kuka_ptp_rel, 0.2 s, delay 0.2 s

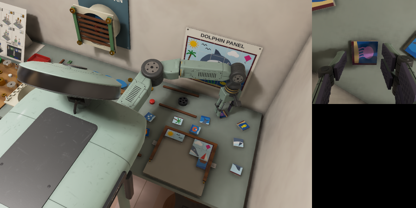R joints 2 106 91 73 74 93 65, 694 -386 41, 0 0 -100, -64 77 0, 54. Torso joints 592. Base. Camera -219 -362 1040, 61 23 -76, 39 -92 4

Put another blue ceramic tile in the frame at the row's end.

PTP_REL {A1 -0.21, A2 -0.81, A3 0.50, A4 0.63, A5 0.60, A6 -0.83, A7 -0.23}
